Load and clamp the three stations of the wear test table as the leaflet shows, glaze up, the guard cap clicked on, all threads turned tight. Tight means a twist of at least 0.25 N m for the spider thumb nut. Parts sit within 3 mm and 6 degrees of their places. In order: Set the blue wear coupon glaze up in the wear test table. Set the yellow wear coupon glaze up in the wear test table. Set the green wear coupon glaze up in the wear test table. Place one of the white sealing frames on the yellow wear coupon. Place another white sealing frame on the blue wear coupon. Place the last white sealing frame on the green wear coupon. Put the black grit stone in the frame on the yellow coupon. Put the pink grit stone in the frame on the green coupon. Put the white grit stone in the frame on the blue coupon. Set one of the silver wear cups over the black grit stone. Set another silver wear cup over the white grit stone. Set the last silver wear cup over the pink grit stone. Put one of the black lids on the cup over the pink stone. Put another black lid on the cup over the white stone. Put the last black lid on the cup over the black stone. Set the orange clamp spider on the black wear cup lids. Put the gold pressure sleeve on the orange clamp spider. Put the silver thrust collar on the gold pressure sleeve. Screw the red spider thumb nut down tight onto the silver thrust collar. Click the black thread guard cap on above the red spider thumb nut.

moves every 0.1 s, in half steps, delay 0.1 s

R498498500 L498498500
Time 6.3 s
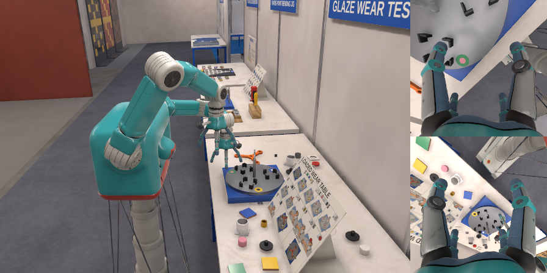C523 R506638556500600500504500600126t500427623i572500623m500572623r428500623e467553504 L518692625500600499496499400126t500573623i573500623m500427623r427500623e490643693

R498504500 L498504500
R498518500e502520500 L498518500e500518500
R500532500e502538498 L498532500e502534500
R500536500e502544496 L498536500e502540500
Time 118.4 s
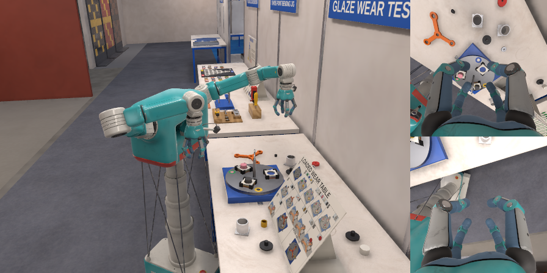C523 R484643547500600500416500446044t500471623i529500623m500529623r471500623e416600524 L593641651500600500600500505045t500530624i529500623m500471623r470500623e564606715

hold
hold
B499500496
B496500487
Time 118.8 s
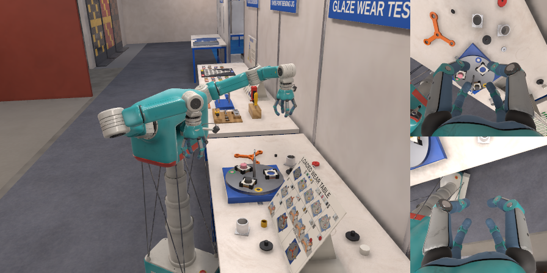C523 R484643547500600500416500446044t500471623i529500623m500529623r471500623e416600524 L593641651500600500600500505045t500530624i529500623m500471623r470500623e564606715

L496496502 B493500474
R492496502 L492494500 B490500463
B487499453
B484497443
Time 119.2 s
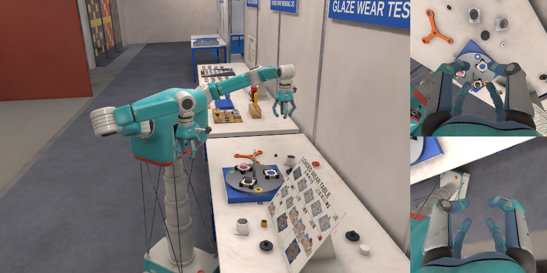C523 R474643547500600500413500451044t500471623i529500623m500529623r471500623e405600529 L590641644500600500600500498045t500530624i529500623m500471623r470500623e565606710

B482496433
R498498500 L500498500 B481495421
R494498501 L498496498500502500500 B480494412
L498498498 B478492405
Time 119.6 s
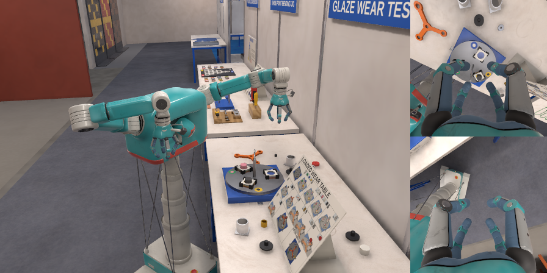C523 R451643550500600500406500465044t500471623i529500623m500529623r471500623e380600542 L580641628500600500599500483045t500530624i529500623m500471623r470500623e566606697

R499498502500502500500 L498498500 B478491398
L498498501 B479489397
B480487399
B481485404
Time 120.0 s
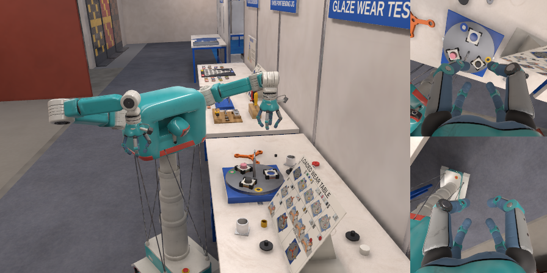C523 R421643558500600500401500486044t500471623i529500623m500529623r471500623e350600565 L564641608500600500593500462045t500530624i529500623m500471623r470500623e564606678

B483483411
B485481420
B487479430
R501498497 B489478444
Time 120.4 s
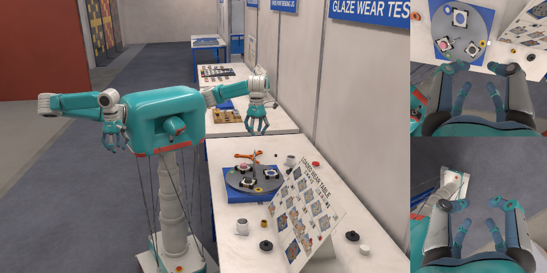C523 R398643569500600500400500505044t500471623i529500623m500529623r471500623e330600589 L548641592500600500584500446045t500530624i529500623m500471623r470500623e560606660

L501498502 B492476460
R503496500500498500500 L502498503 B497475475
B503473489
R502500496 L502498499 B511473502
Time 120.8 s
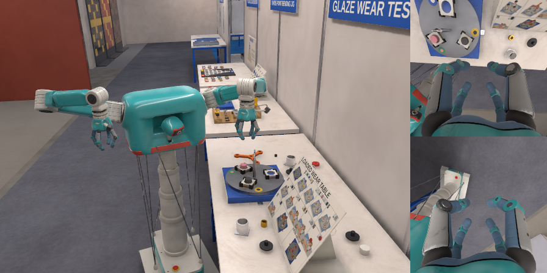C523 R386643576500600500401500516044t500471623i529500623m500529623r471500623e320600603 L537641581500600500577500437045t500530624i529500623m500471623r470500623e558606647

L504500499500498500500 B520473511
L506500500 B529473508
B537473505
B544473502
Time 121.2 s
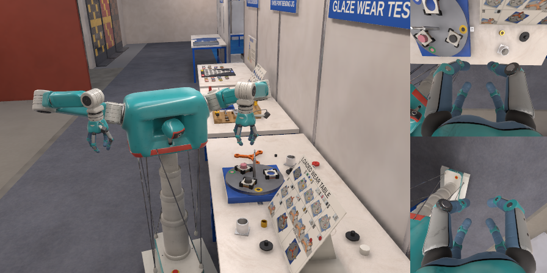C523 R384643568500600500402500520044t500471623i529500623m500529623r471500623e320600599 L535641566500600500574500433045t500530624i529500623m500471623r470500623e559606632

B550473499
B556473497
B561474496
B564474494
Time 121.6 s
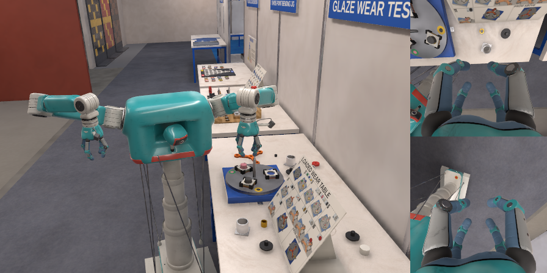C523 R384643550500600500404500527044t500471623i529500623m500529623r471500623e322600585 L535641538500600500570500429045t500530624i529500623m500471623r470500623e563606602

R499498499 B566474493
B567474493
B565474494
B563474496
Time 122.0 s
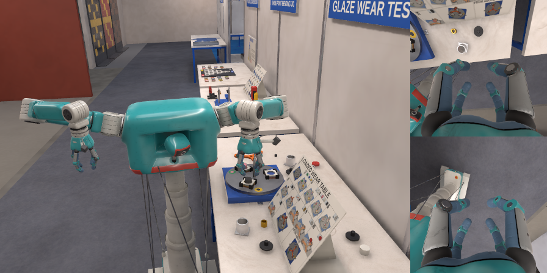C523 R383643525500600500406500535044t500471623i529500623m500529623r471500623e323600566 L532641501500600500564500423045t500530624i529500623m500471623r470500623e565606563

B561474497
B556474499
B551473501
B544473504
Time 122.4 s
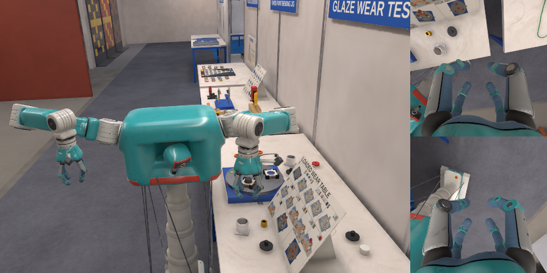C523 R379643503500600500409500542044t500471623i529500623m500529623r471500623e324600548 L526641467500600500558500418045t500530624i529500623m500471623r470500623e564606527

B537473507
B529473510
B521473514
B512472518
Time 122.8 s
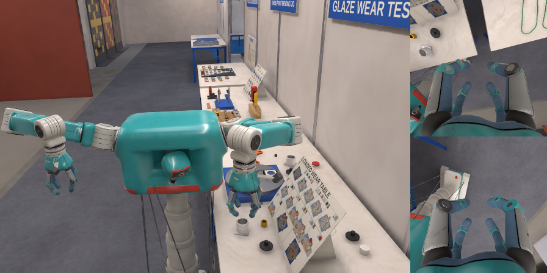C523 R377643489500600500411500546044t500471623i529500623m500529623r471500623e323600538 L522641447500600500554500416045t500530624i529500623m500471623r470500623e563606505

hold
R501496505
hold
hold
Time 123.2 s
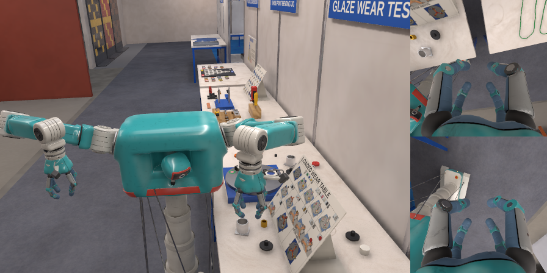C523 R380643484500600500410500543044t500471623i529500623m500529623r471500623e324600530 L526641447500600500557500418045t500530624i529500623m500471623r470500623e565606506

hold
hold
hold
hold
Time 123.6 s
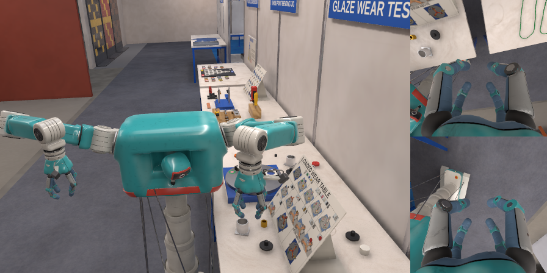C523 R380643484500600500410500543044t500471623i529500623m500529623r471500623e324600530 L526641447500600500557500418045t500530624i529500623m500471623r470500623e565606505

hold
hold
L527488513t500502500i502500500m500498500r499500501 B500500500
L557480526
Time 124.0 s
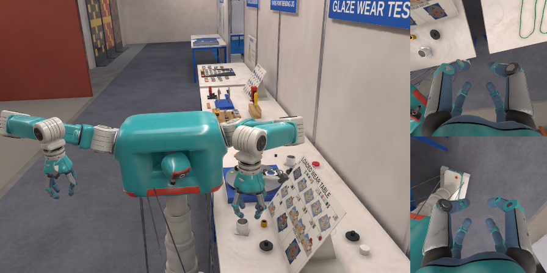C523 R379643484500600500410500543044t500471623i529500623m500529623r471500623e324600530 L525641447500600500557500418045t500530624i529500623m500471623r470500623e565606505

L586480537r499500500
L607486544
L615492547
L619496549
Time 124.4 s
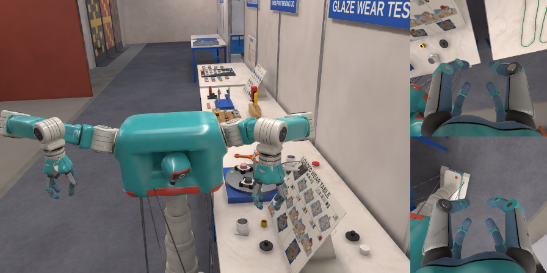C523 R379643484500600500410500543044t500471623i529500623m500529623r471500623e324600530 L543638453500600500557499418049t500531624i531500623m500469623r469500623e577605514

L619500549
L620506550
L620512550
L619516549
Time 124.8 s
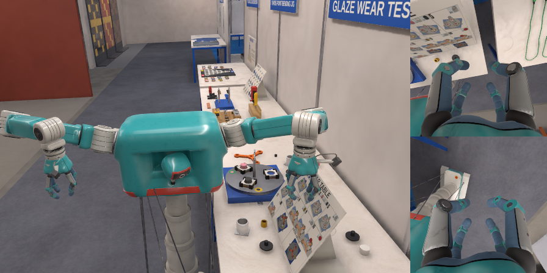C523 R379643484500600500410500543044t500471623i529500623m500529623r471500623e324600530 L569638464500600500557499418049t500531624i531500623m500469623r469500623e590607530

L614522548
L614528548502500501500
L612538547
L609548545
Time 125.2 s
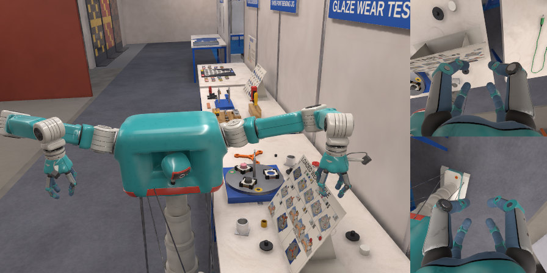C523 R379643484500600500410500543044t500471623i529500623m500529623r471500623e324600530 L594644474500600500556500417049t500531624i531500623m500469623r469500623e598610544

L604558542
L598568540
L587582535
L576596530
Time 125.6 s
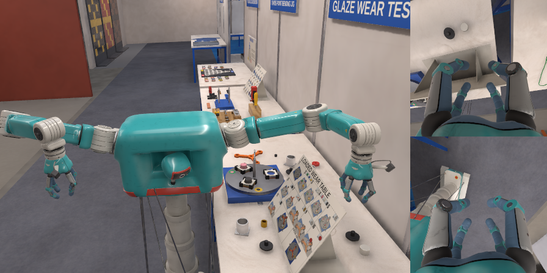C523 R379643484500600500410500543044t500471623i529500623m500529623r471500623e324600530 L617657483500600500557500418049t500531624i531500623m500469623r469500623e601613553

L562606526
L550612523e504522501
L537618517e503526488
L527618510
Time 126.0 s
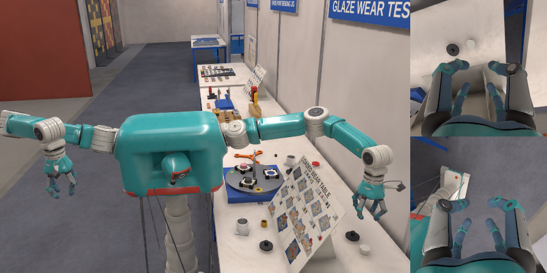C523 R379643484500600500410500543044t500471623i529500623m500529623r471500623e324600530 L632680489500600500557500418049t500531624i531500623m500469623r469500623e603618555

L516612508500500500500
L508596505
L502572504
L501548503
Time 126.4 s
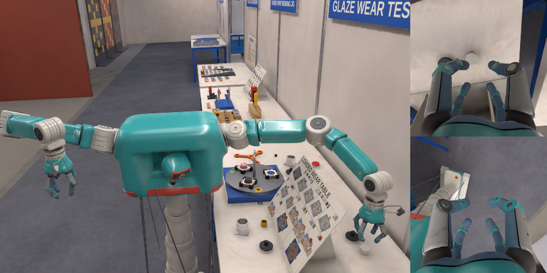C523 R379643484500600500410500543044t500471623i529500623m500529623r471500623e324600530 L636705490500600500557500418049t500531624i531500623m500469623r469500623e603626550

L501522503
hold
L500498500
hold
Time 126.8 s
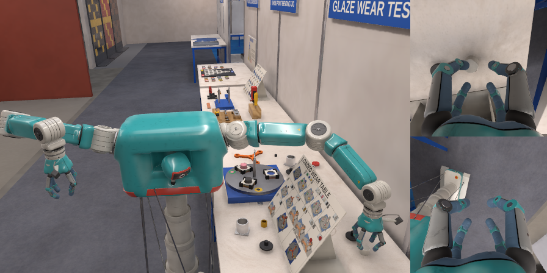C523 R379643484500600500410500543044t500471623i529500623m500529623r471500623e324600530 L636711490500600500557500418049t500531624i531500623m500469623r469500623e603629549

L499498502
L502504508
L505512515
L507518519
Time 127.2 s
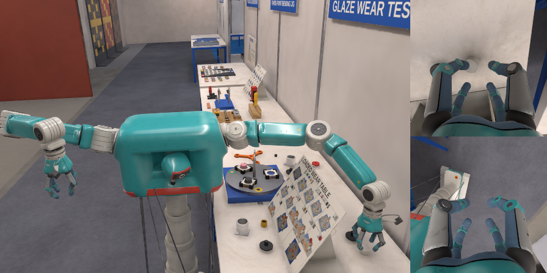C523 R379643484500600500410500543044t500471623i529500623m500529623r471500623e324600530 L636712491500600500557500418049t500531624i531500623m500469623r469500623e603630549

L509522520
L506524513
L501522506
L499518502
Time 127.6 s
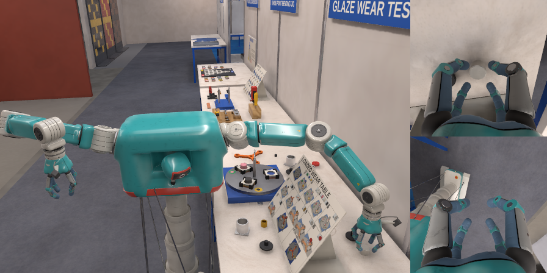C523 R379643484500600500410500543044t500471623i529500623m500529623r471500623e324600530 L638717494500600500557500418049t500531624i531500623m500469623r469500623e604631550

L499514502t500495500i495500500m500505500r504500500
L500510500t500494500r505500500
L500504500t500498499i498500499m500502499r502500499
Lt500493498i491500497m500509497r509500498
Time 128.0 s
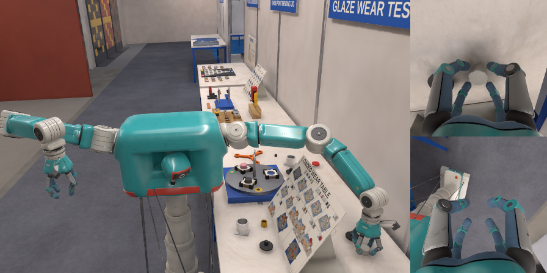C523 R379643484500600500410500543044t500471623i529500623m500529623r471500623e324600530 L638721494500600500557500418043t500528624i528500624m500472623r472500623e603634549

L501498503t500499500i499500500m500502500r502500500
L501498503t500497501i497500501m500502501r502500501
Lt500497501i498500501m500502501r503500501
Lt500495500i496500500m500504500
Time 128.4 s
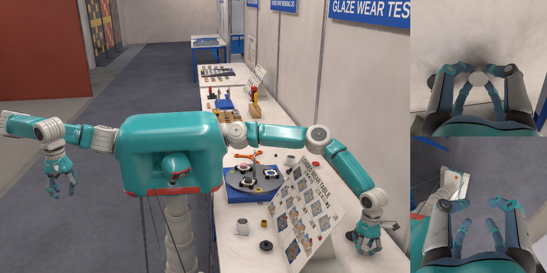C523 R379643484500600500410500543044t500471623i529500623m500529623r471500623e324600530 L638721495500600500557500418035t500524623i525500623m500475623r476500623e603634549

Lt500495500i495500500m500505500r505500500
Lt500496498i495500498m500505498r505500498
Lt500490495i486500494m500514494r514500494
Lt500484491i478500488m500522488r522500488
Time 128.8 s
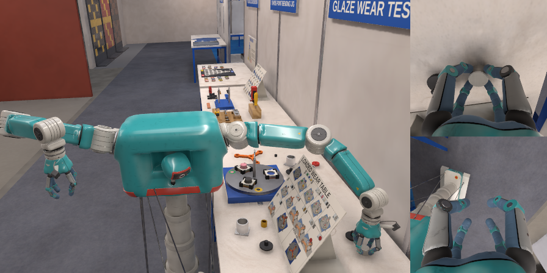C523 R379643484500600500410500543044t500471623i529500623m500529623r471500623e324600530 L638721494500600500557500418030t500521624i522500624m500478624r478500624e603634549

Lt500483491i477500487m500523487r523500487
hold
Lm500522488r522500488
Li478500488
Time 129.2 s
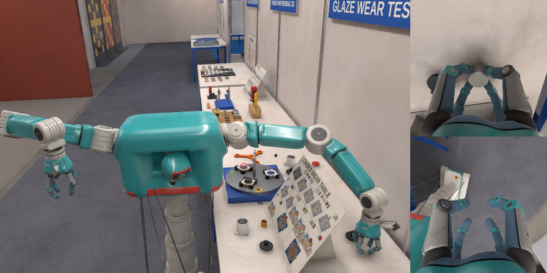C523 R379643484500600500410500543044t500471623i529500623m500529623r471500623e324600530 L638721494500600500557500418027t500520623i521500622m500479622r480500622e603634549

hold
hold
L500474500
L500452500
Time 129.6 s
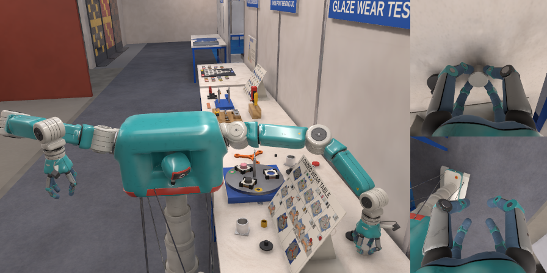C523 R379643484500600500410500543044t500471623i529500623m500529623r471500623e324600530 L638721494500600500557500418027t500520623i521500622m500479622r480500622e603634549

L499446502
L499454502
L501474503
L500490500
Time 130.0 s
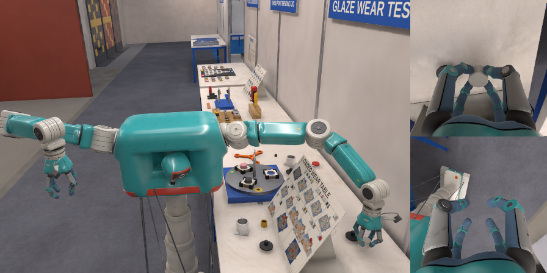C523 R379643484500600500410500543044t500471623i529500623m500529623r471500623e324600530 L638712495500600500557500418027t500520623i521500622m500479622r480500622e604628552

hold
hold
hold
B494500503
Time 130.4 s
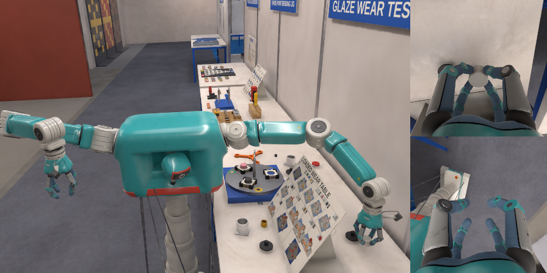C523 R379643484500600500410500543044t500471623i529500623m500529623r471500623e324600530 L638711494500600500557500418027t500520623i521500622m500479622r480500622e604628552

B484500508
B473500511
L500494510 B463501514
B454501519
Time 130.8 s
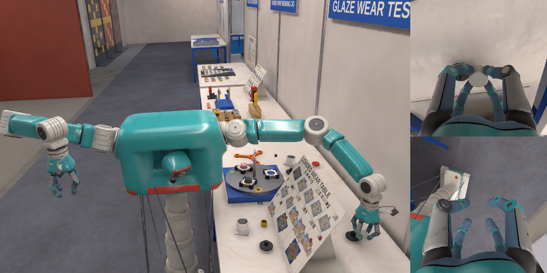C523 R381643489500600501409500541044t500471623i529500623m500529623r471500623e324600534 L639711505500600500559500419027t500520623i521500622m500479622r480500622e604628562

L500496503 B447500527
B441500532
R500496503 L499496504 B436501533
R500498503 B434501537
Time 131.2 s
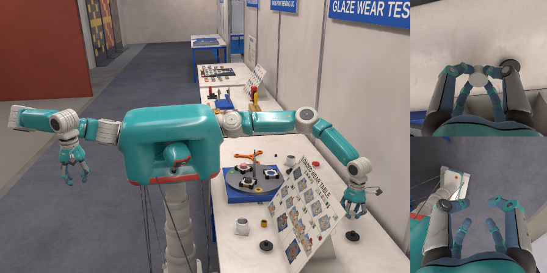C523 R383643507500600500407500536044t500471623i529500623m500529623r471500623e324600549 L640711538500600500563500423027t500520623i521500622m500479622r480500622e601628593

L499496504 B434501541
B437501542
B442501543
B447501543
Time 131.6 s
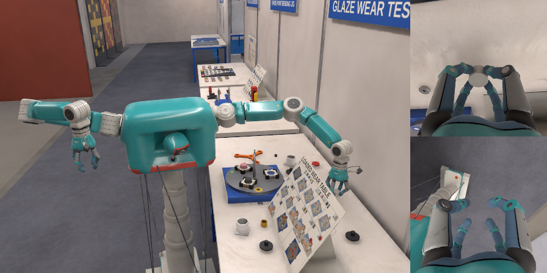C523 R384643531500600500404500529044t500471623i529500623m500529623r471500623e323600567 L638711579500600500568500427027t500520623i521500622m500479622r480500622e596628630

B455501540
B466501537
B476501532
B487501525
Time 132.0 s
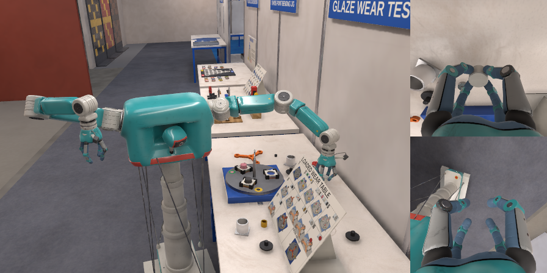C523 R386643546500600500403500524044t500471623i529500623m500529623r471500623e323600579 L637710610500600500573500431027t500520623i521500622m500479622r480500622e592628658

L500498497
R499498499 L500498494
hold
hold
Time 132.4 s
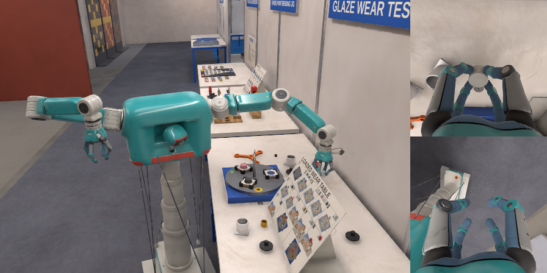C523 R390643546500600500402500519044t500471623i529500623m500529623r471500623e325600577 L637711620500600500575500434027t500520623i521500622m500479622r480500622e590628667

hold
hold
hold
hold
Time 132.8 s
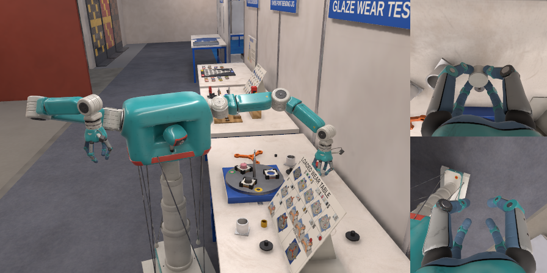C523 R390643546500600500402500519044t500471623i529500623m500529623r471500623e325600577 L637711621500600500576500435027t500520623i521500622m500479622r480500622e590628668

hold
L494494503500502500500 B500500500
L473484500500508500500
L446470500500516500500
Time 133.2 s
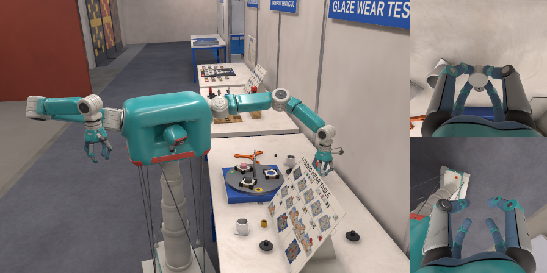C523 R390643546500600500402500519044t500471623i529500623m500529623r471500623e325600577 L637711621500600500575500434027t500520623i521500622m500479622r480500622e590628668

L416460500500528500500
L394456499500538500500
L381460497500548500500
L376466497499552501500
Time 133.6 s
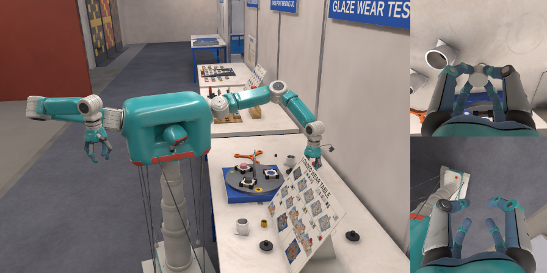C523 R390643546500600500402500519044t500471623i529500623m500529623r471500623e325600577 L620704620501600500561500421027t500520623i521500622m500479622r480500622e588619678

L371474498500554503500
L371482498501552501500
L381492497501546501500
L395500498500536503500
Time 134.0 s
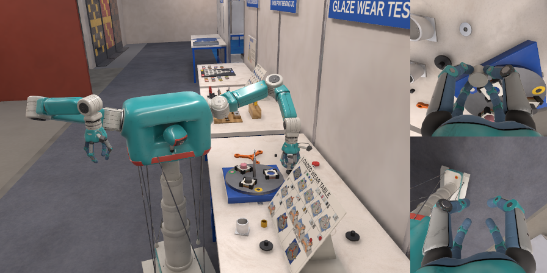C523 R390643546500600500402500519044t500471623i529500623m500529623r471500623e325600577 L592698620501600500525500403027t500520623i521500622m500479622r480500622e585613685

L419504498500524503500
L443506500500516500500
L472504502500508500500
L490502501
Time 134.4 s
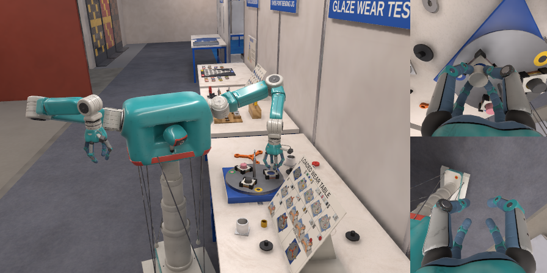C523 R390643546500600500402500519044t500471623i529500623m500529623r471500623e325600577 L574699619500600500505500400027t500520623i521500622m500479622r480500622e585613683

hold
hold
hold
hold
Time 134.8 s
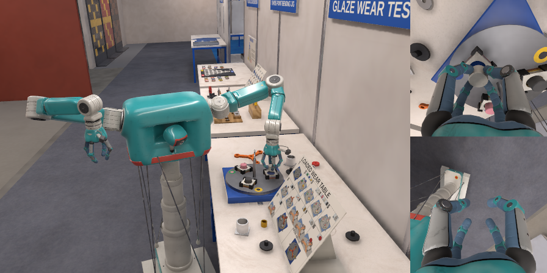C523 R390643546500600500402500519044t500471623i529500623m500529623r471500623e325600577 L573700619500600500504500400027t500520623i521500622m500479622r480500622e586614683

L498502504
L498510507
L498512507
L500512506
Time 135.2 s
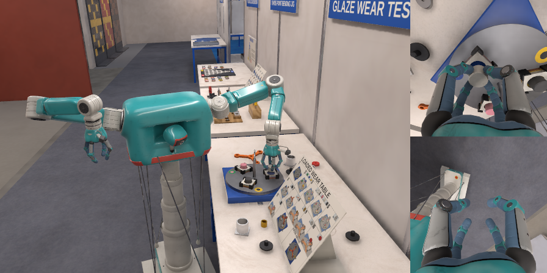C523 R390643546500600500402500519044t500471623i529500623m500529623r471500623e325600577 L573701620500600500504500400027t500520623i521500622m500479622r480500622e586614683

L500510503
L500510500
L500508500
L500508503
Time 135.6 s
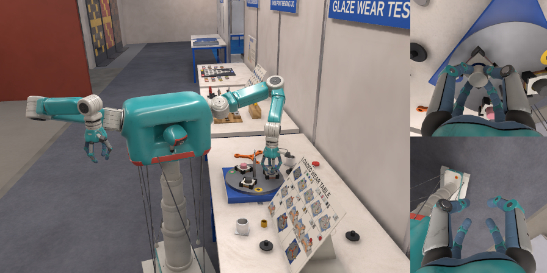C523 R390643546500600500402500519044t500471623i529500623m500529623r471500623e325600577 L573704620500600500504500400027t500520623i521500622m500479622r480500622e586615682

L500508503
L500508500
hold
hold
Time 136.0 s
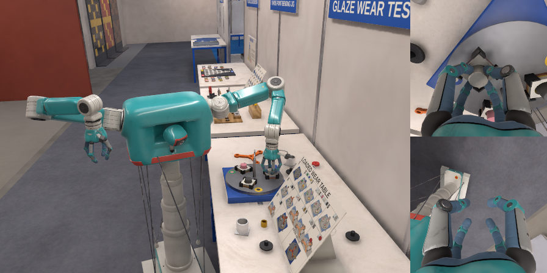C523 R390643546500600500402500519044t500471623i529500623m500529623r471500623e325600577 L573706620500600500504500400027t500520623i521500622m500479622r480500622e587616681

Lt500488495i483500492m500517492r517500492
Lt500496499i494500498m500506498r506500498
L500498500t500501500i501500500m500499500r499500500
Lt500502500i502500500m500498500r498500500
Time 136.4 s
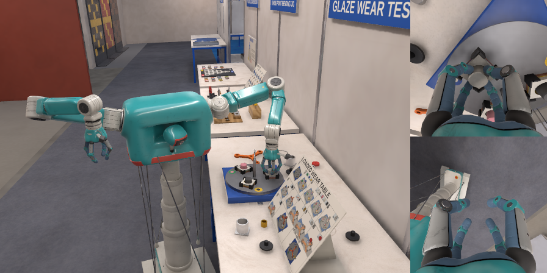C523 R390643546500600500402500519044t500471623i529500623m500529623r471500623e325600577 L573706620500600500504500400028t500520623i521500622m500479622r479500622e587616681

Lt500503500i503500500m500497500r497500500
Lt500504500i504500500m500497500r496500500
L499498501t500507500i506500500m500494500r494500500
Lt500508500m500496500
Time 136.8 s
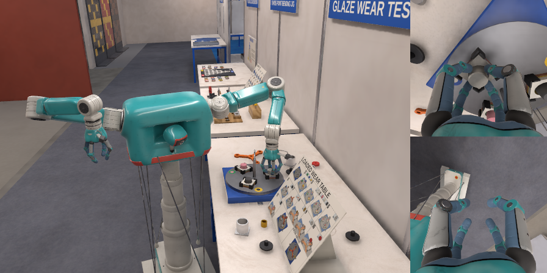C523 R390643546500600500402500519044t500471623i529500623m500529623r471500623e325600577 L573706620500600500504500400034t500523623i524500623m500475623r476500623e587616681

Lt500507500
L499480496t500503500
L494456487t500502500i503500500m500497500r496500500
L478452458500504500500t500508500i510500500m500490500r490500500
